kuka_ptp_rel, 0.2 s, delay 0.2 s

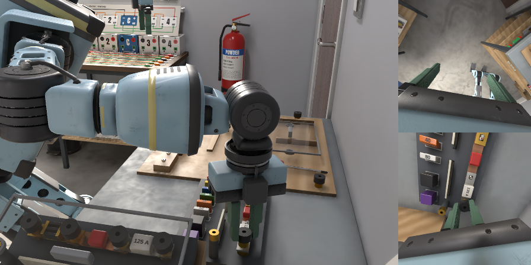R joints 107 97 -78 83 -89 88 -98, 360 -686 866, 0 -1 -100, 100 -9 0, 22. L joints 13 120 34 113 121 -90 37, 418 369 1046, 0 0 -100, 0 -100 0, 110. Torso joints 344. Base. Camera 128 -1147 1255, 29 87 -39, 95 -32 0

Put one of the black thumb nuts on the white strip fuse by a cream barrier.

R: PTP_REL {A1 -1.60, A2 0.26, A3 1.10, A4 0.27, A5 0.28, A6 -0.72, A7 21.93}
R: GRIP(20.4)
